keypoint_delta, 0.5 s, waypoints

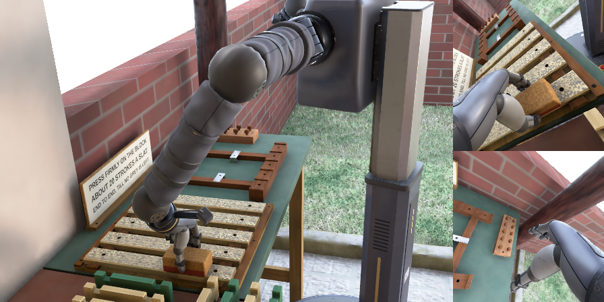R 114 406 1679, 0 100 0, -83 0 55, 96, tips 15 -12 123, 21 106 124, 4 106 125, -13 107 122, -28 104 102. L -123 651 930, 0 100 0, -29 0 -96, 48, tips 15 -14 124, 24 -77 125, 7 -77 125, -10 -43 56, -22 -42 51. Base. Camera 691, -2 39 92, 100 5 0

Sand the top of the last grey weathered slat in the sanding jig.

R496501500502499499502500499 L302507562504500514495500483t504455485i498522495m498522493r500501500l500500500 B500500499
